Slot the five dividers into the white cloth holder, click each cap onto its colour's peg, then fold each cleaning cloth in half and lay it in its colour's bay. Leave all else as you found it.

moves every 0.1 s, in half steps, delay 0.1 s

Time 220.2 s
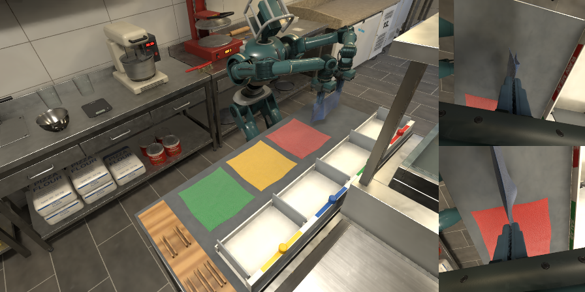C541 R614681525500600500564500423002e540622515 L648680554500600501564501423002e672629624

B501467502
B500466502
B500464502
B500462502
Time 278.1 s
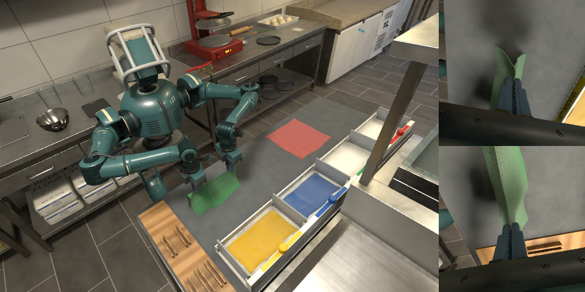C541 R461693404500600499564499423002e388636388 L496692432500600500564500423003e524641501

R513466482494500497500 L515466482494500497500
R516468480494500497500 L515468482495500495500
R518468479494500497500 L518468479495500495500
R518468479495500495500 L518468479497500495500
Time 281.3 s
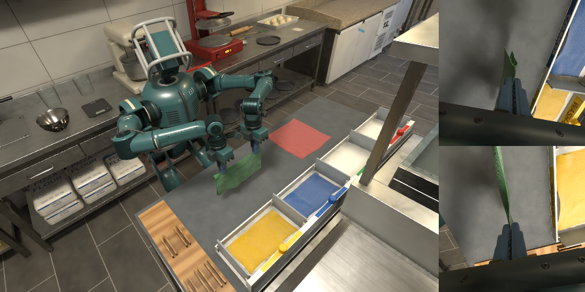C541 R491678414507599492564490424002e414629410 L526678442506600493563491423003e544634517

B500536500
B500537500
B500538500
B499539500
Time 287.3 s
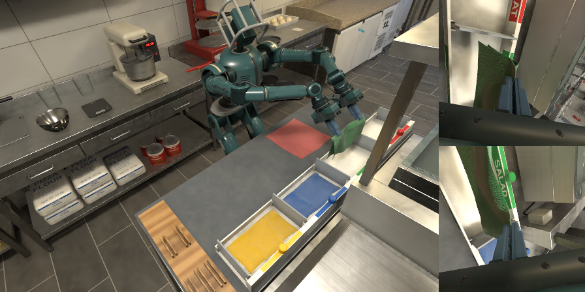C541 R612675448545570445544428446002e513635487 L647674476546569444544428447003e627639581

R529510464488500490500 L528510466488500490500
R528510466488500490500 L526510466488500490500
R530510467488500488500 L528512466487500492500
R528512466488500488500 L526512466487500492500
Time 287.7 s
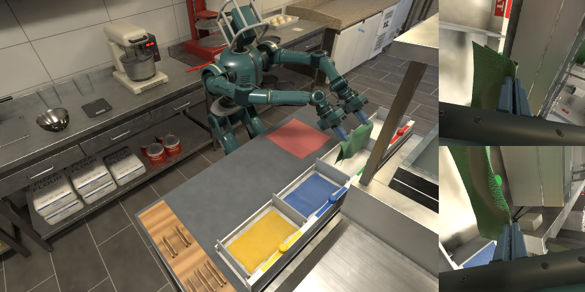C541 R618677441550561439539421453002e517638489 L653676469551561439538420453003e624643577

R526514468488500490500 L524516470488500490500
R525520472489500492500 L521518473490500490500
R523524474491500492500 L521524475491500492500
R520528477493500495500 L520528477
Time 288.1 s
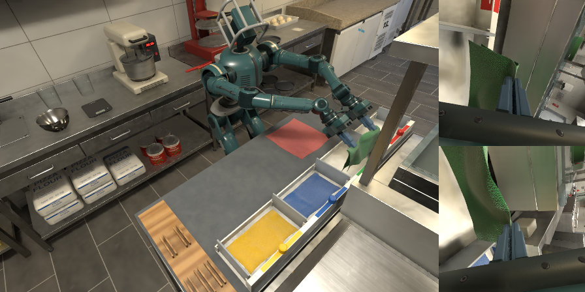C541 R623681435554553435534415459002e522644491 L658680463554553435533415459003e621648573

R516530480494500497500 L516532480496500497500
R513528486496500497500 L511528484496500497500
R510522490 L508524489
R505512493498500498500 L503512494498500500500
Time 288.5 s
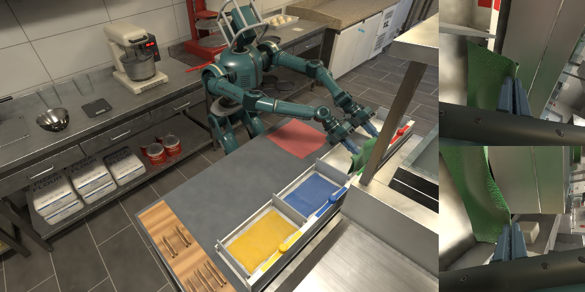C541 R626687431555551433532414461002e526649494 L660686459555550434532414461003e617652570

hold
hold
hold
hold
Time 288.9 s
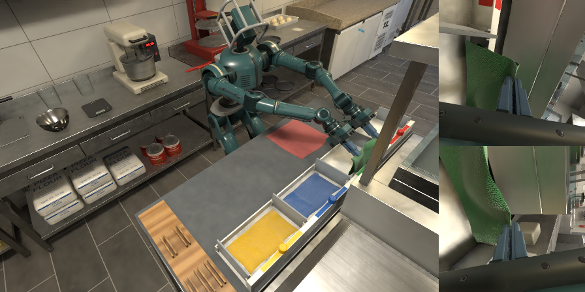C541 R626687431555550433532413462002e526649494 L661686459555550433532413461003e617653570

hold
hold
R502500500
hold
R502500502
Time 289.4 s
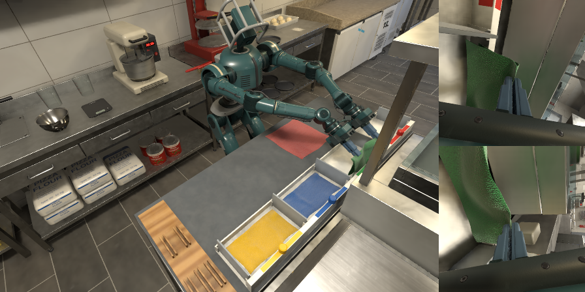C541 R626687431555550433532413462002e527649494 L661686459555550433532413461003e617652570

hold
hold
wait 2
R500506500 L500506500
R500514500 L500512500
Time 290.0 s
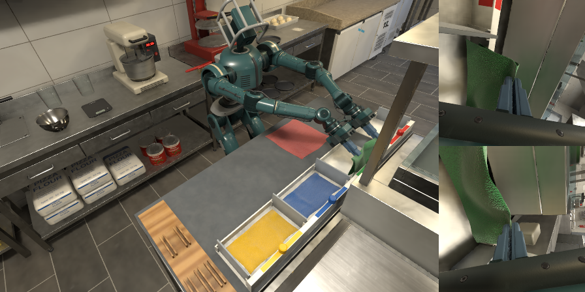C541 R626687431555550433532413461002e527649494 L661686459555550433532413461003e617653570

R500520502 L500520500
R497522504502500500500 L500522502
R493520507505500505500 L495522507506500503500
R488520512510500510500 L490520512509500508500
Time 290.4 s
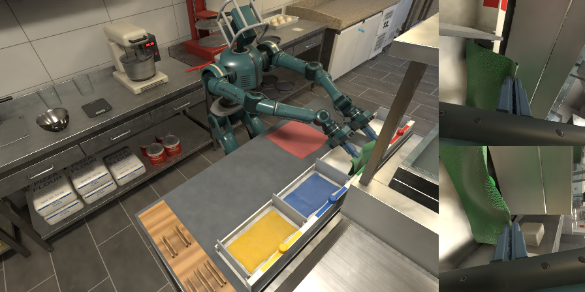C541 R626691432555551434532414461002e526651494 L661690460555550433532414461003e617654570

R487518518512500510500 L487518518512500510500
R484518520514500511500 L486518520514500511500
R485520518514500511500 L487518518514500511500e504492503
R485520516512500510500 L485520518512500510500e505492505
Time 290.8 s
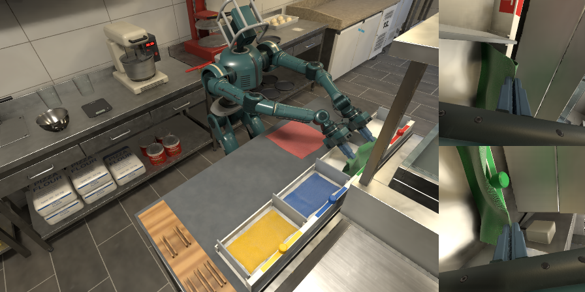C541 R623695435551561439538420453002e525651493 L658694463551560438538420453003e618654571

R487520518512500510500e496496497 L487520518512500510500
R487520518512500510500e498494498 L487520518512500510500
R487520518512500510500 L487520518512500510500
R487522518512500510500 L485522518512500510500
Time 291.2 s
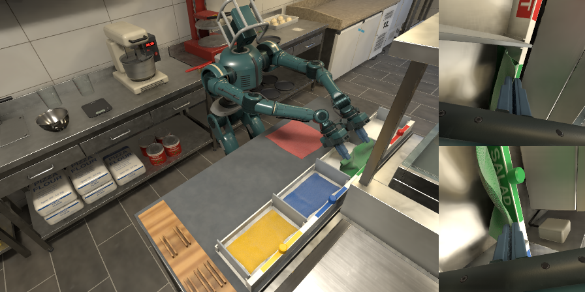C541 R620699439546569444544428446002e525650493 L655698467546569444544427447003e619653571

R487520516510500510500 L487522516513500508500
R487520516510500510500 L487522516513500508500
R487522516512500510500 L485522516510500510500
R487522516512500510500 L487520516510500510500
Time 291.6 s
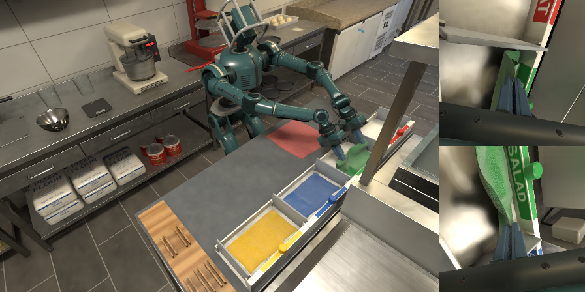C541 R617704442541577450549436441002e525651493 L652703470541576450548435441003e619654571

R487522516510500510500 L487520518512500510500
R485520518511500508500 L487520516513500508500
R487520516513500508500 L487522516513500508500
R487520516512500510500 L487522516512500510500
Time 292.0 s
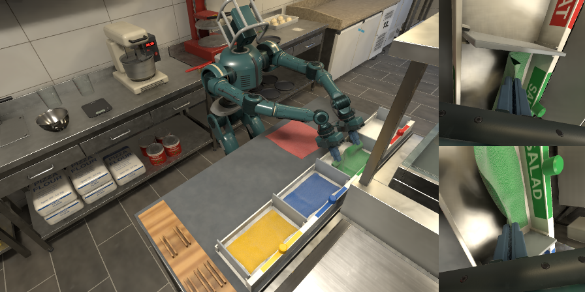C541 R614708446536583457553444436002e525652493 L649707474536583457552444436003e618655571

R487522516510498510500 L487522518510500510500
R487520516510500510500 L487522518510500510500
R485520516512500510500 L487520516513500508500
R489520516513500508500 L487520516513500508500
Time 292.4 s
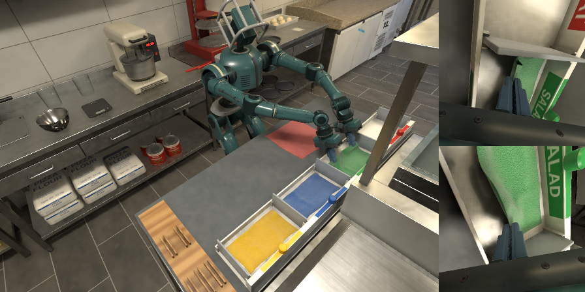C541 R612712449529588464556453432002e526654494 L646712477530588464556453432003e617656570

R487518514512500510500 L487516514512500510500
R487514514512500510500 L489514514512500510500
R492508513510500510500 L490510512512500510500
R492504509509500508500 L492506509509500508500
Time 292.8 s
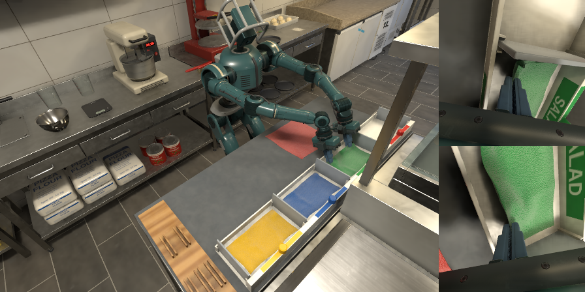C541 R609716452523593472559464428002e528655496 L644715480523593472559463428003e615657568

R497502506 L495502505505500505500
R498502502502500500514 L498500502502500500513
hold
L500500500
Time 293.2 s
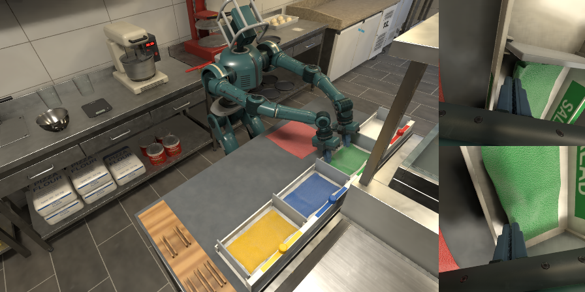C541 R608716453521595475560467427008e529655496 L643716481521595475560467427011e614657567

hold
hold
hold
R498486502 L498486502
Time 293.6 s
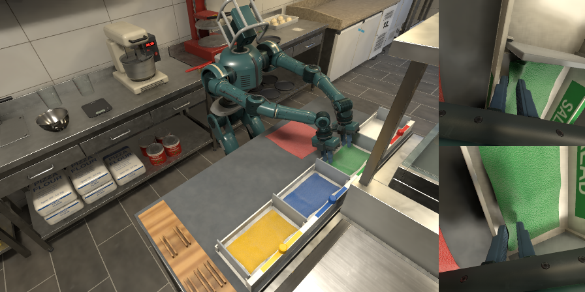C541 R608716453521595475560467427016e529655496 L643716481521594475560467427016e614657568

R495470507 L495470505
R490452510 L492452511
R487444514500500502500 L489444516
R482442519502500502500 L484440522502500502500
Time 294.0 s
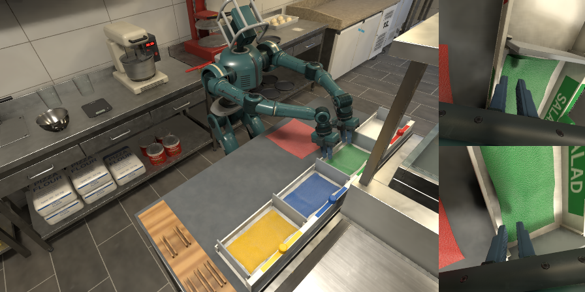C541 R607708455521595475560467427016e525650493 L641707483521594475560467427016e618652571

R477444526504500503500 L479442525504500503500
R474446530505500505500 L477446528506500503500
R472450532505500505524 L474452532507500505525
R469462537505500505500 L471462539507500505500
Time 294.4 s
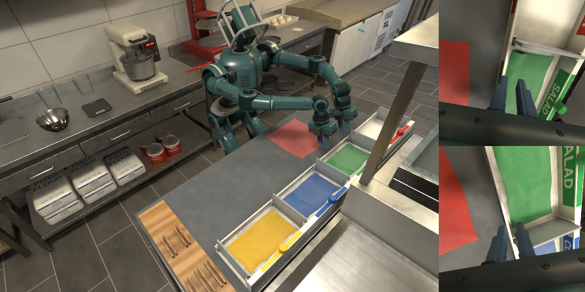C541 R602696461518596478561471426022e519643489 L636696489519596478561471426022e623646576

R464474540507500505500 L468474543507500505500
R461488546509500508500 L463486548509500508500
R459496549510500510500 L460496552510500510500
R456502551510500510500 L458502553511500508500
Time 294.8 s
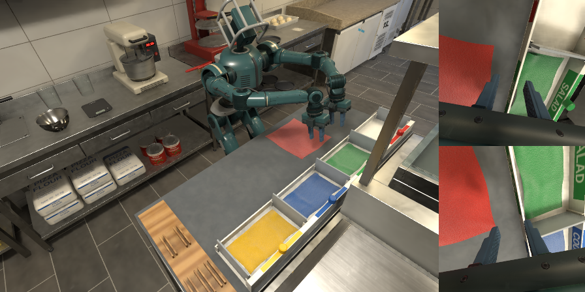C541 R594693470514598483562478425040e512640486 L629692498514598483562478425041e628644582

R454500551511500508500 L456504553511500508500
R454500553511500508500 L456502553511500508500
R456500553510500510500 L458502555510500510500
R456502553510500510500e477490494 L458502553510500510500
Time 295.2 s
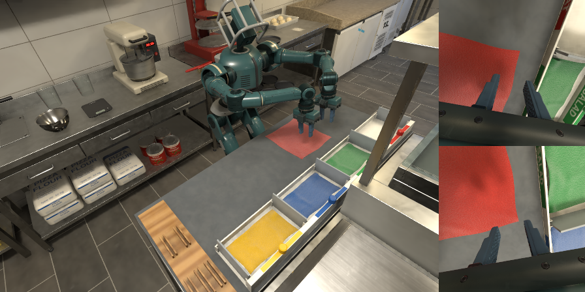C541 R585693481508599490563487423040e506640483 L620692509509599490563487424041e632644588

R456502553511500508500 L458502553511500508500
R456500553511500508500 L458502553511500508500
R456500551508500510500 L458500551511500508500
R464500542509500508500 L466502545509500508500
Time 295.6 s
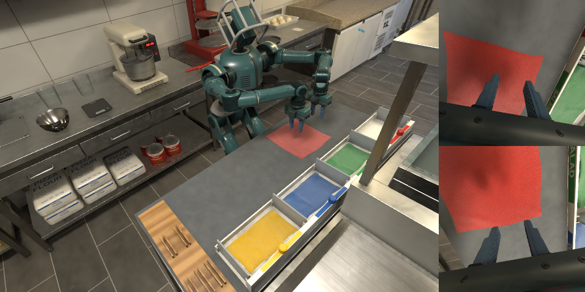C541 R576693492502600497563496423040e501639482 L611693520503600497564496423041e635645592

R472500530507500505500 L474502534507502505500
R485502518 L487502518
hold
L500500500
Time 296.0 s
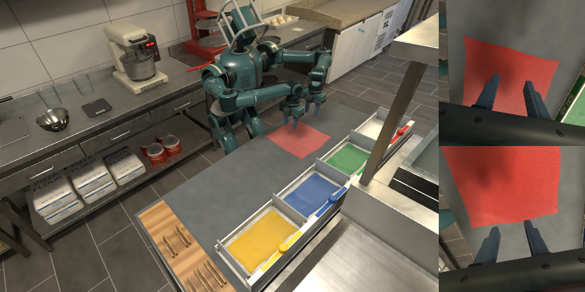C541 R572693496500600500564500423040e499639481 L607693525501600500563499423041e635646594

L500500500
L500502500
R500510500 L500510500
R500524500 L500522500
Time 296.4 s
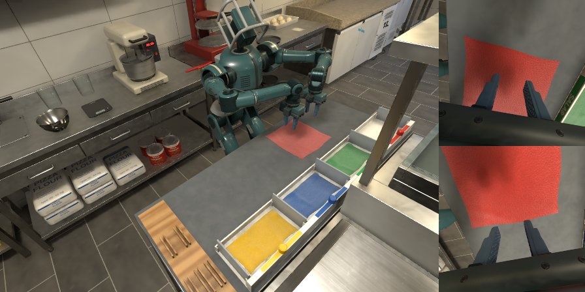C541 R572693496500600500564500423040e499639481 L607694525500600500563500423041e635646594

R500538502 L500536500
R500546502 L502546498
R500550502 L502550500
R500550502 L500550500
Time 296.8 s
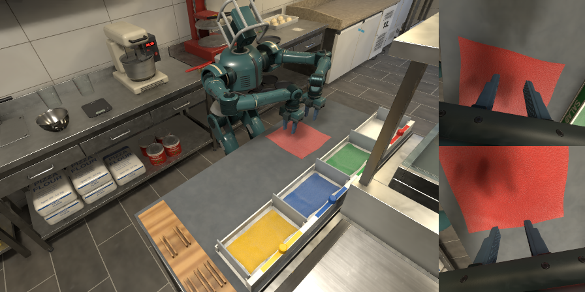C541 R572702497500600500564500423040e500643481 L607702525500600500563500423041e636650594

R500550502 L500550500
R500552502 L500550500502500502500
R500552500 L500548500e500516502
R500548500 L500546500500500500500
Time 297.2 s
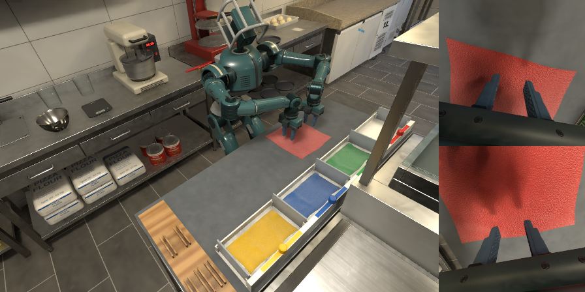C541 R572713497500600500564500423040e500648481 L607713525499600501563501423041e636655594

R500540500 L500540500
R500532500 L500532500
R500518500 L500516500
R500506500
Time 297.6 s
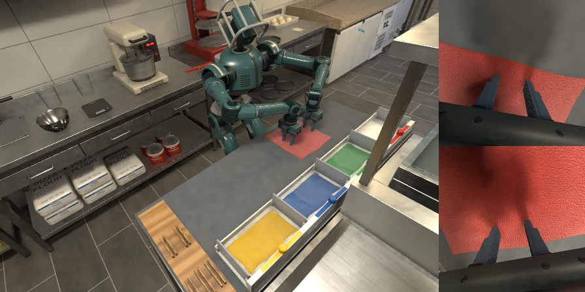C541 R572720497500600500564500423040e501652481 L607719525500600501563501423041e635657594

hold
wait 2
R500502500 L500502500
R500504500 L500506500
R500508500 L500508500
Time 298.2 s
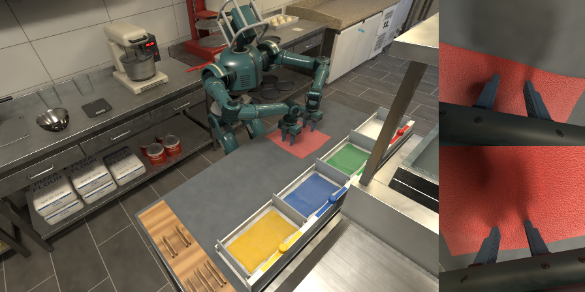C541 R572720497500600500564500423040e501652481 L607720525500600501563500423041e635658594

R500508500 L500508500
R500508500 L500508500
R500506500 L500508500
R500508500
